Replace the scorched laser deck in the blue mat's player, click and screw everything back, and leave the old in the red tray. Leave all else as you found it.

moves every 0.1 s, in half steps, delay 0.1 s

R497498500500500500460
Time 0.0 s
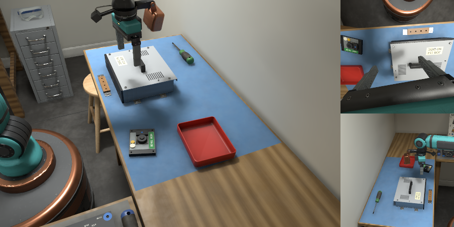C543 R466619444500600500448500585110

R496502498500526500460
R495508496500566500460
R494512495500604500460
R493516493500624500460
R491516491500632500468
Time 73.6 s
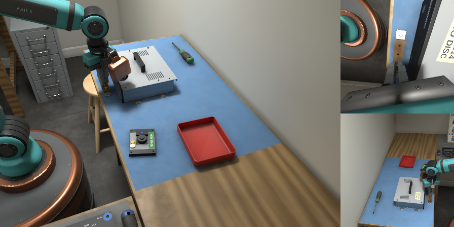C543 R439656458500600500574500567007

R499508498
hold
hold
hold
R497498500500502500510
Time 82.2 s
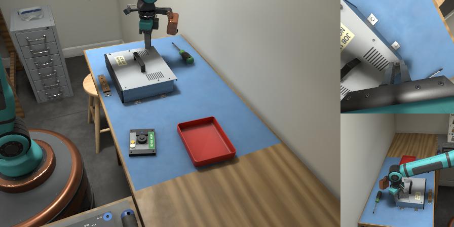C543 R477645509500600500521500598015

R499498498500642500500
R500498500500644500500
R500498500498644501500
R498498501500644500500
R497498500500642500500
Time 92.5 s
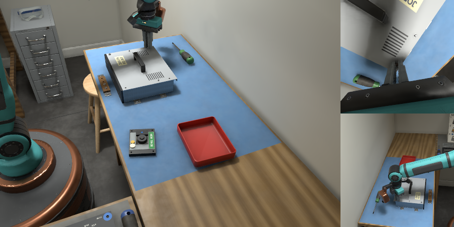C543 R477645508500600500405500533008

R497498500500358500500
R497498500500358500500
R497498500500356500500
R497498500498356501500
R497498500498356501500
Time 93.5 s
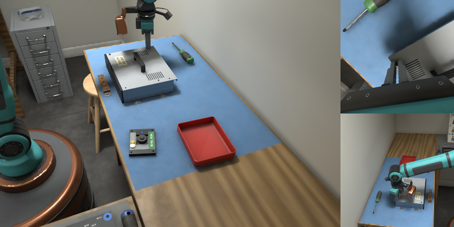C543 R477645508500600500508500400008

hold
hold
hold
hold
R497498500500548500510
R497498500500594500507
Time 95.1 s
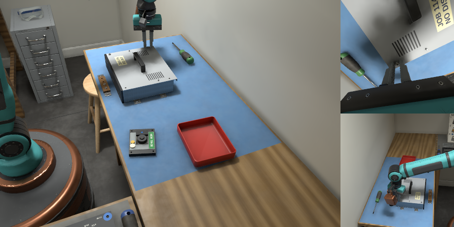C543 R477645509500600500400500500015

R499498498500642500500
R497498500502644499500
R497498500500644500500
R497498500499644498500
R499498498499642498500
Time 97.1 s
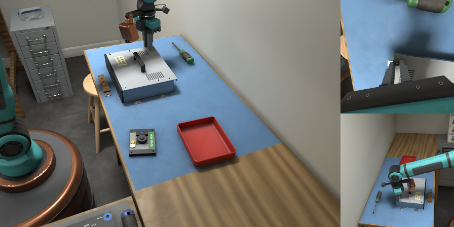C543 R477646509501600500567500426015

R499496498
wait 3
R499498498
hold
hold
R499498498500454500485
R499498498500408500500
R499498498500370500500
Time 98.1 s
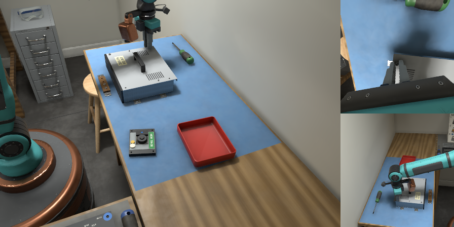C543 R477645508500600500570500428008

R499498498500360500500
R499498498500356500500
R499498498500356500500
R499498498499356498500
R499498498499358498500
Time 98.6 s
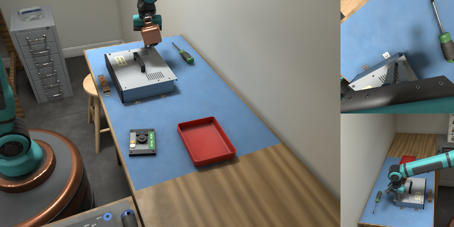C543 R477645508500600500598500519007

R499498498499358498500
R499498498500358500500
R499498498500358500500
R499498498500356500500
R499498498500356500500
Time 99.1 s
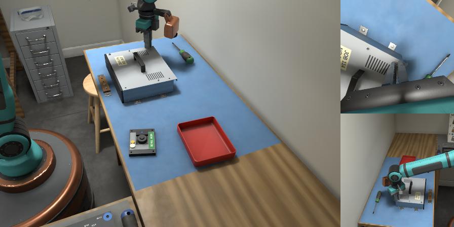C543 R477645508500600500533500594007

R499498498500356500500
R499498498500358500500
R499498498500358500500
R499498498500358500500
R499498498501356502500
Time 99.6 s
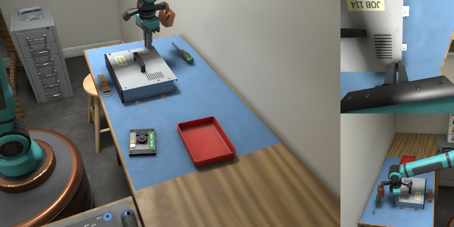C543 R477645509500600500443500582007

R499498498501356502500
R499498498500358500500
R499498498500358500500
R499498498500358500500
R500498497500356500500
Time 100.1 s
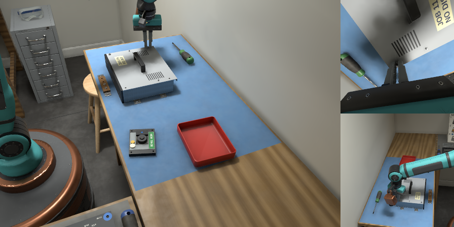C543 R477645509500600500402500481007

R500498497500356500500
R500498497500356500500
R500498497499358498500
R500498497499358498500
R500498497499366498500
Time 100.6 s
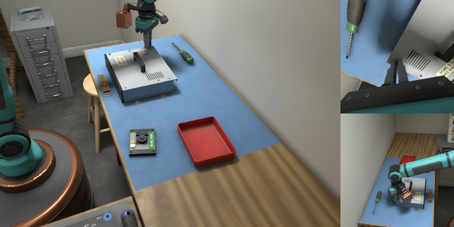C543 R477645509500600501468500405007

R499498498499404498500
R499498498499448498500
hold
hold
hold
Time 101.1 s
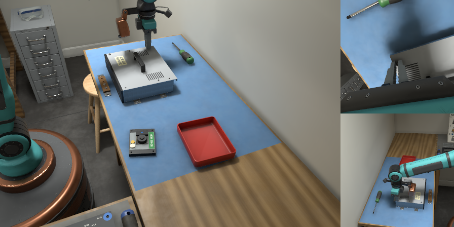C543 R477645508500600500530500405007

hold
R500498497500546500510
R500496497500590500508
R499498498500626500500
R498496501500636500500
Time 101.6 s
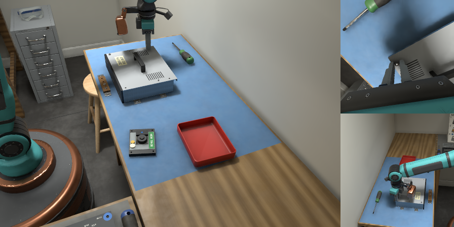C543 R477645508500600500510500400015

R497496500500638500500
R499496498500638500500
R499498498500638500500
R499498498500638500500
R497498500502638499500
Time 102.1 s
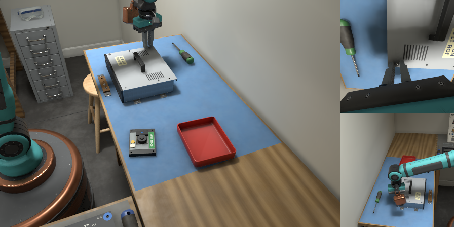C543 R477645508500600500416499446015

R497496500502638499500
R497496500502638499500
R499498498500638500500
R499498498500638500500
R499498498500638500500
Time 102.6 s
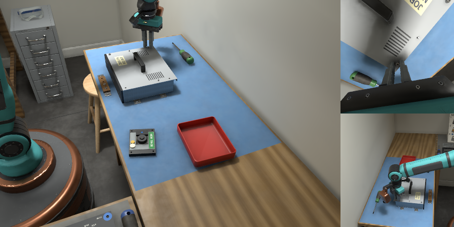C543 R477645508500600500406500534015

R497498500500638500500
R497498500500638500500
R498498501499640498500
R500498500499640498500
R500498500500638500500
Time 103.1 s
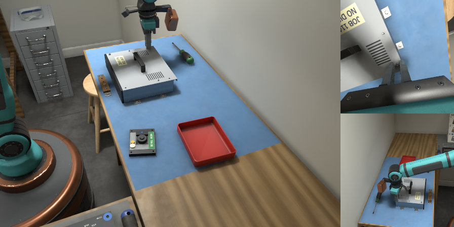C543 R477645508500600500489500599015

R499498498500638500500
R497498500500638500500
R497498500500638500500
R497498500500638500500
R499500498500636500500
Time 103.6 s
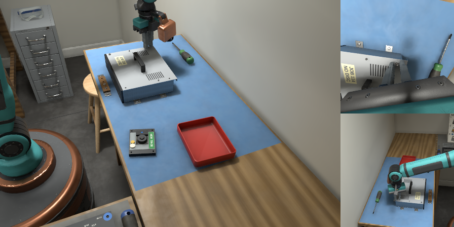C543 R477645508500600500579500562015

R499500498498602501500
R500498500498558501500
hold
R498498501500504500500
R497498500
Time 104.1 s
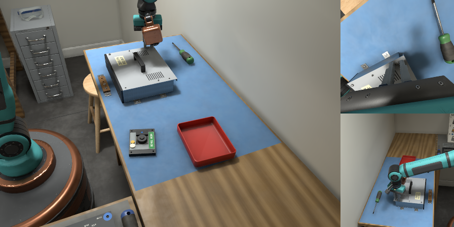C543 R478645508500600500599500511015

hold
hold
R499498498500456500485
R499498498500410500500
R499498498500374500500
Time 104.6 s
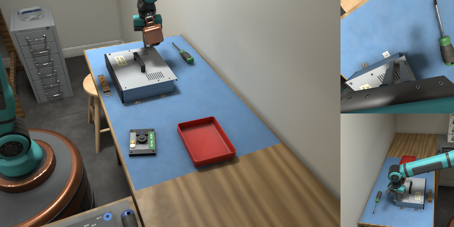C543 R477645508500600500597500522008

R499498498500364500500
R499498498502362499500
R499498498502362499500
R499498498502362499500
R499498498500362500500
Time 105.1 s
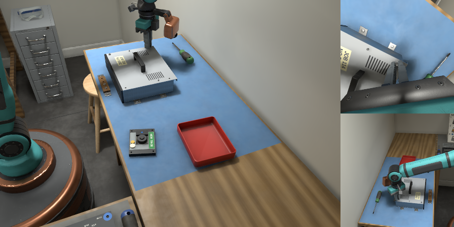C543 R477645508500600500544500590008

R499496498500362500500
R499496498500360500500
R499496498502360499500
R499496498502362499500
R499496498500362500500
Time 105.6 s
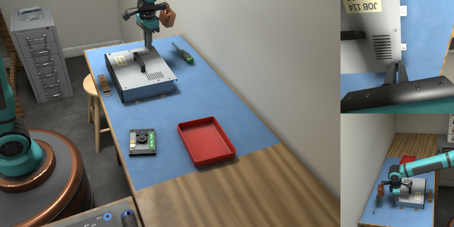C543 R477645509500600500438500579008

R499496498500362500500
R499498498500362500500
R499498498500362500500
R499498498500362500500
R499496498498362501500
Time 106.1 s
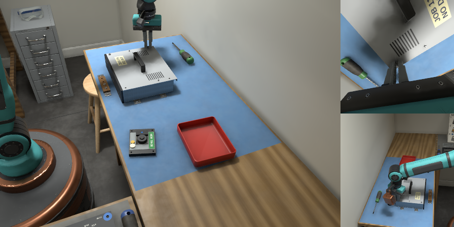C543 R477645509500600500401500490008

R499496498498362501500
R499496498500362500500
R499496498500362500500
R499496498500362500500
R499496498499362498500
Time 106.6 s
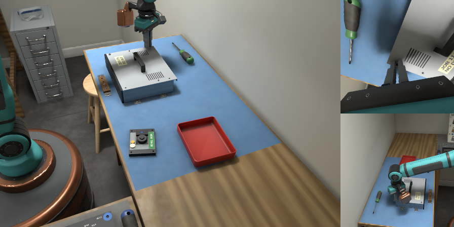C543 R477645508500600500456500410008

R499496498500364500500
R499496498500398500500
R499496498500442500500
hold
R497498500499494498500
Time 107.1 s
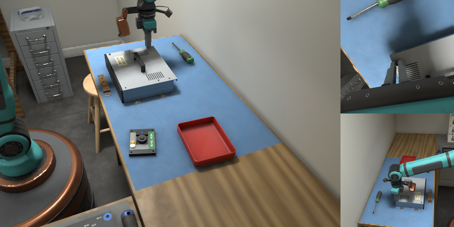C543 R477644508500600500529501404008

hold
hold
R499488498500540500500
R499480498500578500500
R495472496500614500500
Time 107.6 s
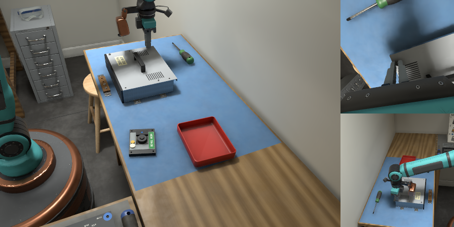C543 R477644508500600500520500402008

R487474492500624500500
R466480480500628500500
R446488465502628499500
R427494454502628499500
R421496448502630499500
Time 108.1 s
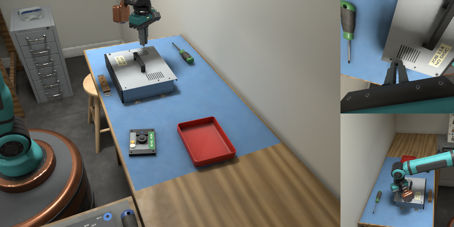C543 R473640506500600499443500418008

R420498447500632500500
R422498443500634500500
R427498436500634500500
R433498430500634500500
R439498426500634500500
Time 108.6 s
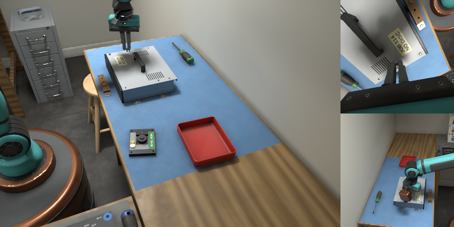C543 R456640493500600500401500510008

R443498420500634500500
R446498418500634500500
R447496415500634500500
R449496416500634500500
R450500417498634501500
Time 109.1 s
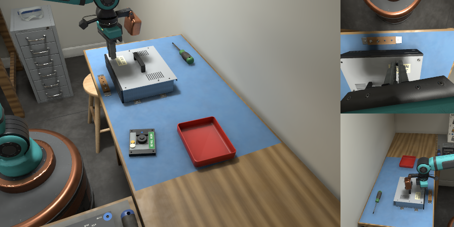C543 R444640476500600501453499588008

R457510427498634501500
R466526443497634500500
R479546464497634500500
R490562483497626500500
R495566494500594500500
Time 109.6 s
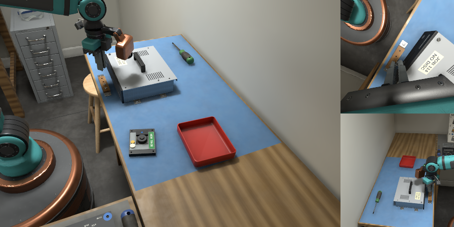C543 R437645463500600500548500588008

R499558498500554500500
R499534498500522500500
R497516500
hold
hold
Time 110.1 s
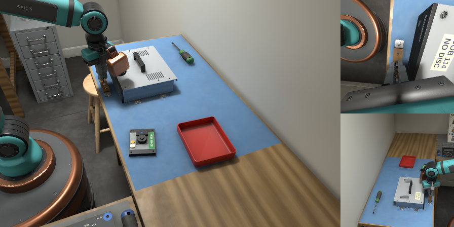C543 R437654463499600500574500567008

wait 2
R499502498
R499506498
R499508498
R500508500
R499510498
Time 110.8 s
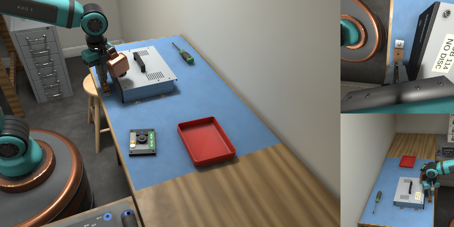C543 R437656463500600500574500567008

R497510500
hold
hold
hold
hold
R500498500500500500510
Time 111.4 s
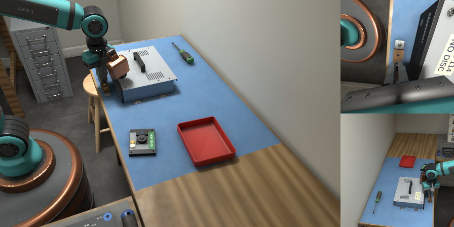C543 R436657463500600500574500567008

R500498500500500500508
hold
hold
R497488500502506499500
R497466500502516499500
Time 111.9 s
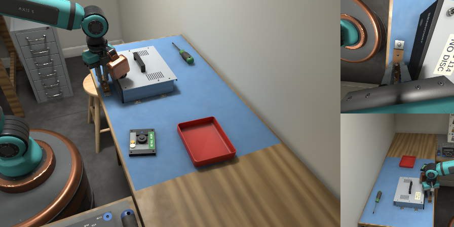C543 R437657463499600500574500567016

R500438503500542500500
R500412510500574500500
R503412535500600500500
R503434566500610500500
R507462596500610500500
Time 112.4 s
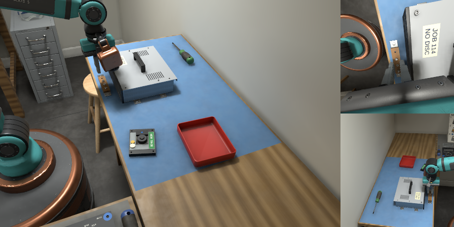C543 R437647464500600500590500544016

R510484616498610501500
R510496621500608500500
R508508607501610502500
R506518580503602500500
R501526546503578500500
